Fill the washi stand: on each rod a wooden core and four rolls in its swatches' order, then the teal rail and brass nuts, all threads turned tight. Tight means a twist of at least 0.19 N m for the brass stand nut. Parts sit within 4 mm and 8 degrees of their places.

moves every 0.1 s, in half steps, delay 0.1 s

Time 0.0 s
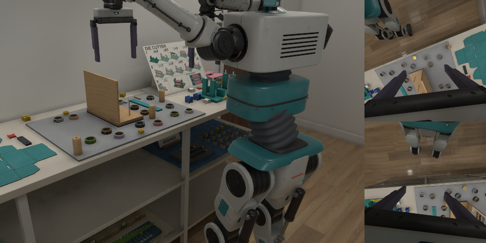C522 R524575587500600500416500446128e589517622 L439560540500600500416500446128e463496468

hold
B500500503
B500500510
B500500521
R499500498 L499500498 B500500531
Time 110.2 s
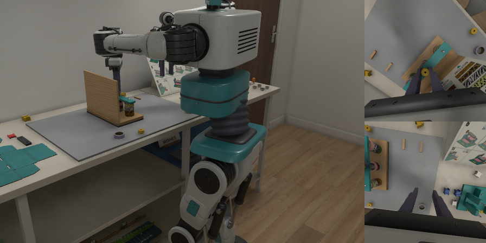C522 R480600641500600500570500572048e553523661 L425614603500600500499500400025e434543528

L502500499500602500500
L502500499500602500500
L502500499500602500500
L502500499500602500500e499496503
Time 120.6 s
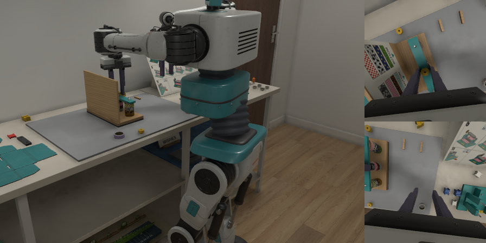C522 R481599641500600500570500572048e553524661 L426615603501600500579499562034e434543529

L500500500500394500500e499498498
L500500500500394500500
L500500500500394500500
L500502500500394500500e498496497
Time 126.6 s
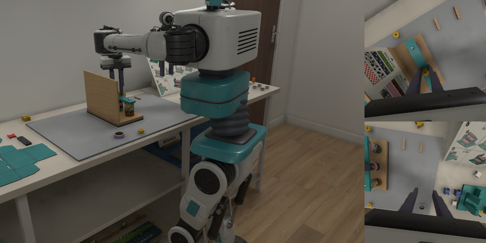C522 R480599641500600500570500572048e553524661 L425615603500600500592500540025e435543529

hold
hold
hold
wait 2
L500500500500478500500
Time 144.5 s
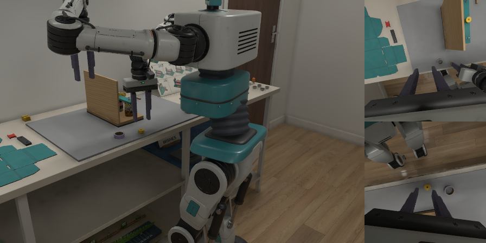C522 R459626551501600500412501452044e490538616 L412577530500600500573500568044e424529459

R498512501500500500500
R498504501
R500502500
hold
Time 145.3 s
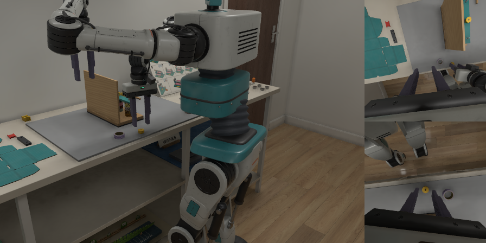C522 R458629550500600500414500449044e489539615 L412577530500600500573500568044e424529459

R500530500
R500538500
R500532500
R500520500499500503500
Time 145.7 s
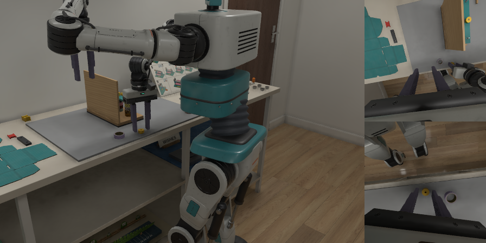C522 R459636550501600500414501449044e489543614 L412577530500600500573500568044e424529459

R500508500
R500502500500500500500
hold
R500500500500500500460
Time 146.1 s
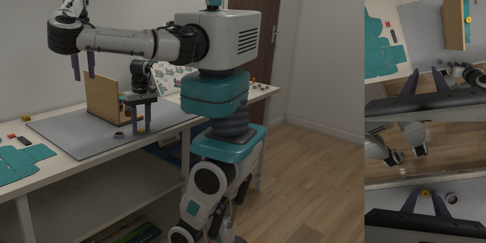C522 R458638550500600500414500449044e489544614 L412577530500600500573500568044e424529459

R500500500500500500460
R500502500500500500460
hold
R500500500500500500460
R500500500500500500475
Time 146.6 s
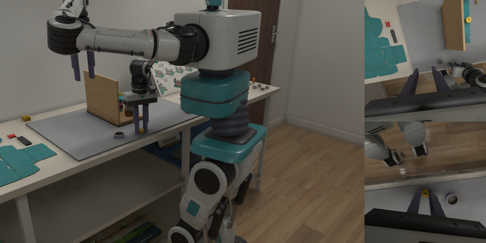C522 R458638550500600500414500449025e489544614 L412577530500600500573500568044e424529459

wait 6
R500488500
R501474502
R498454508500498500500
R493436515500494500500
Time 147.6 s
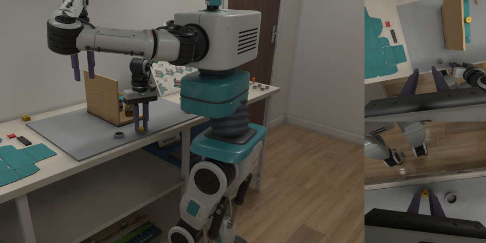C522 R458635550500600500414500449025e489543614 L412577530500600500573500568044e424529459

R487428531500488500500
R480426545499482498500
R473434560501476497500
R468446570502474499500
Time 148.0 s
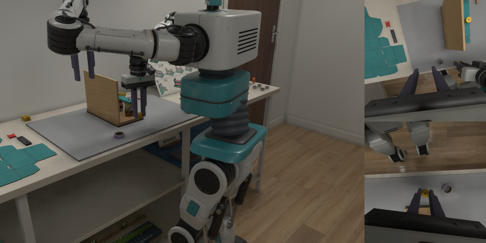C522 R455620557499600499419499441025e492534621 L412577530500600500573500568044e424529459

R465458577500472500500
R465464580500470500500
R464468583501468502500
R465472580501468502500
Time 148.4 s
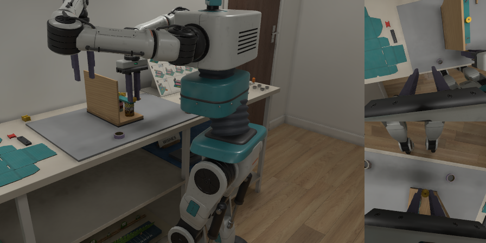C522 R448610573500600499433500425025e497530629 L412577530500600500573500568044e424529459

R471486568502474499500
R479502551502480499500
R488512528
R496516508501496502500
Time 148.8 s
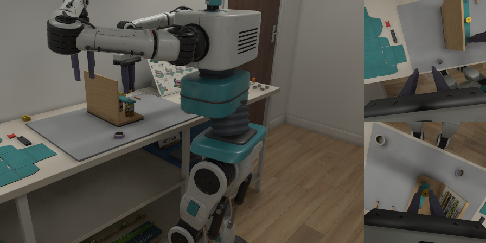C522 R441606588501600499450500413025e500530633 L412577530500600500573500568044e424529459

R500512500
hold
hold
hold
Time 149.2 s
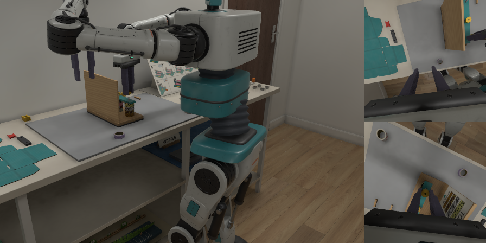C522 R441609589500600500452500413025e500532634 L412577530500600500573500568044e424529459

hold
R499506496
R500512493
R501514494
R502512499
R502506499
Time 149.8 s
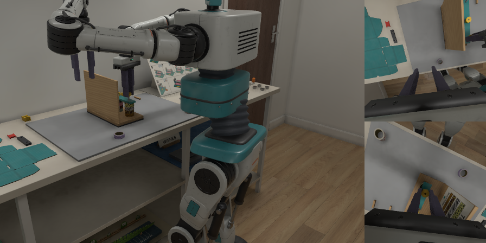C522 R441611588500600500451500413025e500533633 L412577530500600500573500568044e424529459

R503502498
R502504499
R500506500
R500504500
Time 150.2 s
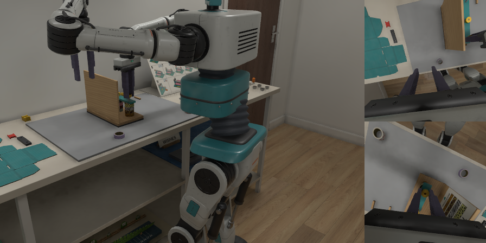C522 R441612588500600500451500413025e500533633 L412577530500600500573500568044e424529459

hold
hold
R500506500
R500510500500504500500
R500508500500522500500e499496498
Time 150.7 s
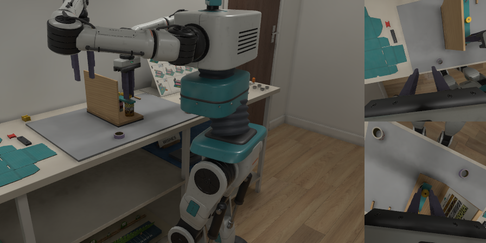C522 R441613588500600500451500413025e500534633 L412577530500600500573500568044e424529459

R500504500500546500500
R500502500500574500500
R500502500500594500500
R500502500500602500500
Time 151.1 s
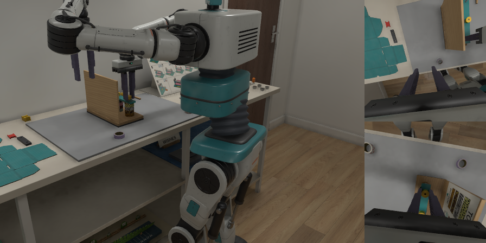C522 R441614588500600500425500434023e500533633 L412577530500600500573500568044e424529459

R501502502500604500500
R501502502500604500500
R501502502500604500500e498492497
R503502501500604500500
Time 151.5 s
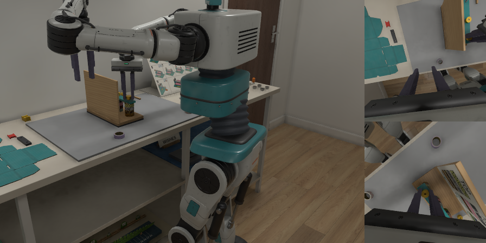C522 R441614588500600500400500507023e499532632 L411577530500600500573500568044e424529459

R503502501500604500500
R503502501500604500500
R503502501500604500500e502488499
R504502499500604500500
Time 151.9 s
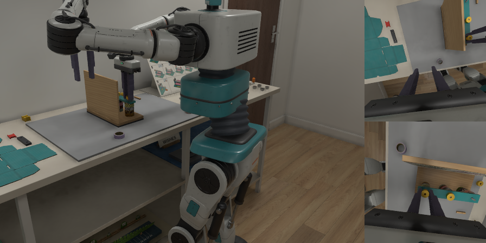C522 R440614588500600500436500576023e499531632 L411577530500600500573500568044e424529459

R504502499499604498500
R504502499499604498500
R504502499500604500500
R506502498500604500500
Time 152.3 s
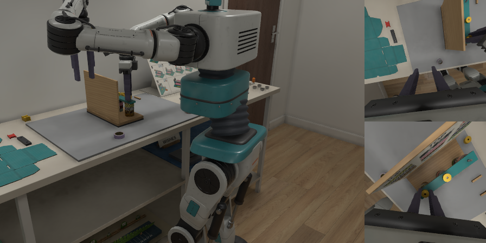C522 R440614588500600500510500599023e499529631 L411577530500600500573500568044e424529459

R505502497499604498500
R505502497499604498500e498484494
R505502497499602498500
R505502497499602498500
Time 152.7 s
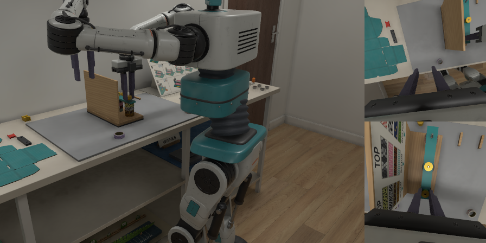C522 R440614588500600501584500554023e499525630 L412577530500600500573500568044e424529459

R502502496497604499500
R502502496497604499500
R502502496497600499500
R502502496500582500500
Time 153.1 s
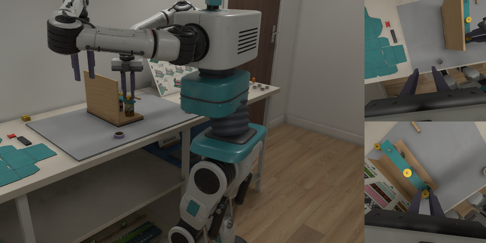C522 R441614588500600500599500487023e499523630 L412577530500600500573500568044e424529459

R502502496500558500511
R501502497499530498500
hold
R501502497498500501500
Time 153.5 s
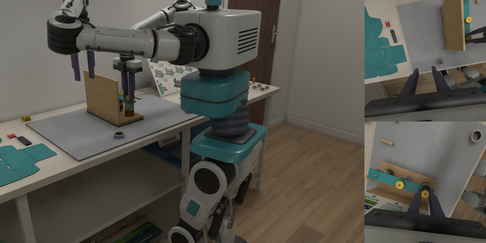C522 R441614588500600500583500444034e499522629 L412577530500600500573500568044e424529459

hold
hold
hold
hold
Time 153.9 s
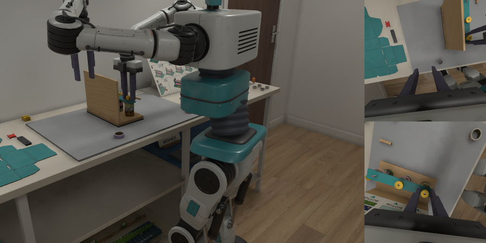C522 R441614588500600500583500444034e499522629 L412577530500600500573500568044e424529459

hold
R500500500500456500500
R500500500500414500500
R500500500502400499500
R500500500500400500500
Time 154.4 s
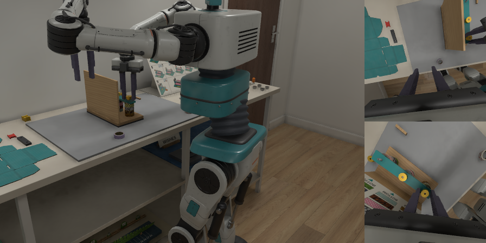C522 R441614588500600500599500483034e499523630 L412577530500600500573500568044e424529459

R500500500500400500500
R500500500501398502500
R500502500501398502500e502504503
R500500500500398500500
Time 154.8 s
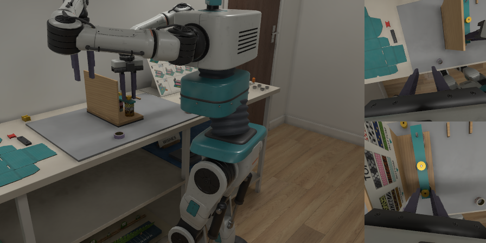C522 R441614588500600500582500558034e499526631 L412577530500600500573500568044e424529459

R500500500500398500500
R500500500500400500500
R500500500500400500500
R500500500500400500500
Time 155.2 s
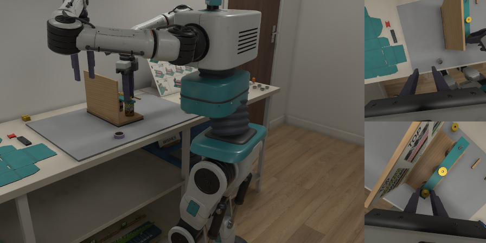C522 R441614588500600500518500598034e499528631 L412577530500600500573500568044e424529459

R500500500500398500500
R500500500500398500500
R500500500500400500500
R500500500500400500500
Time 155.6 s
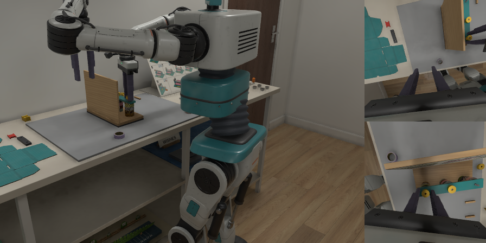C522 R441614588500600500444500583034e499531632 L412577530500600500573500568044e424529459

R500500500500398500500e500500500
R500500500500398500500
R500500500500398500500
R500502500500400500500
